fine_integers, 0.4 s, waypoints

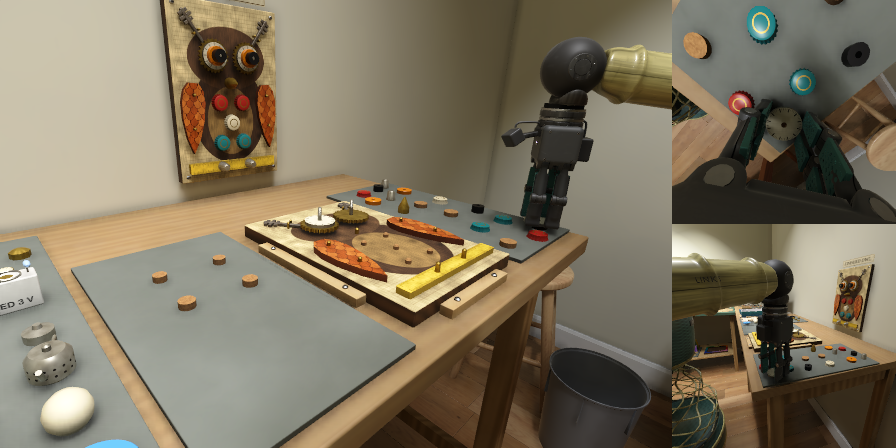R 517 -489 813, 0 0 -100, 50 -86 0, 42. Camera 288 202 1008, 69 -64 -34, -67 -74 3
51687,-48900,81317,-30299,-8200,31,4215

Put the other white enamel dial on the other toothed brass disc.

51704,-48962,81799,-30330,-8206,-10,3088
